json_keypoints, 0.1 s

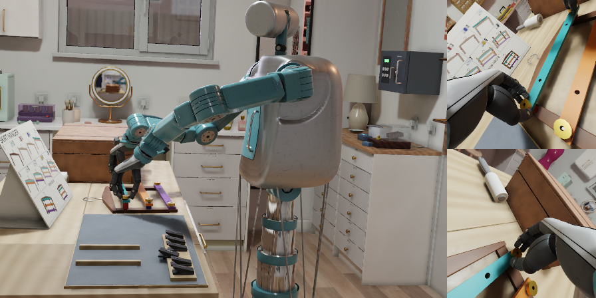R 568 -244 62, 0 0 -100, 50 -87 0, 21, tips 15 28 124, 24 64 125, 7 65 125. L 538 72 60, -1 1 -100, -92 40 1, 21, tips 14 -28 124, 25 -63 126, 6 -64 125. Base. Camera 559 2048 530, -16 -97 -15, -99 16 5
{"right": {"points": [567.8, -244.2, 181.5, 557.4, -226.5, 61.5, 578.0, -262.3, 61.6], "thumb": [15.0, 28.3, 124.1], "index": [24.3, 64.4, 125.1], "middle": [6.6, 65.0, 125.2]}, "left": {"points": [538.4, 71.8, 180.0, 518.8, 80.6, 60.2, 556.2, 64.4, 59.9], "thumb": [14.3, -27.7, 123.9], "index": [25.3, -62.7, 125.8], "middle": [6.1, -64.2, 125.2]}, "base": [0.0, 0.0, 0.000]}

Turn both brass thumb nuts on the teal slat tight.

{"right": {"points": [566.4, -244.6, 181.5, 545.1, -230.9, 61.5, 587.6, -258.6, 61.6], "thumb": [15.0, 22.3, 124.1], "index": [24.3, 70.3, 125.1], "middle": [6.6, 72.0, 125.2]}, "left": {"points": [538.3, 71.1, 182.0, 512.8, 70.2, 62.0, 564.2, 73.8, 62.1], "thumb": [15.3, -20.7, 123.9], "index": [24.3, -71.7, 124.8], "middle": [6.1, -71.2, 124.2]}, "base": [0.0, -0.1, 0.000]}
